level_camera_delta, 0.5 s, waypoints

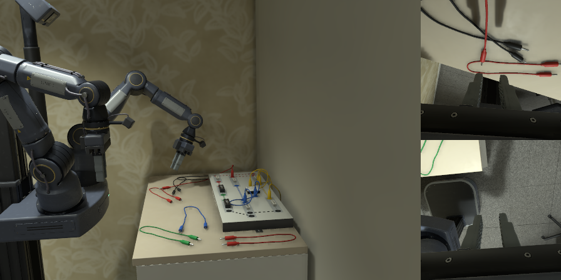R -308 304 1062, 0 100 0, 8 0 -100, 25. L -174 469 1733, -43 87 -22, 46 0 -89, 25. Base. Camera 1371, -1 20 98, 100 3 0

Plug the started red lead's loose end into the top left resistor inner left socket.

R500500500 L465548502485509533500 B500500500
